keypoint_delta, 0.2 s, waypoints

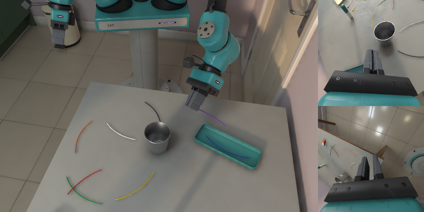R -347 558 765, -23 89 -40, -32 31 89, 13. L 94 612 517, -47 60 -65, -49 43 75, 2. Camera 768, -1 77 64, 100 1 0

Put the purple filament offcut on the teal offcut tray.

L518510492503515518493518522
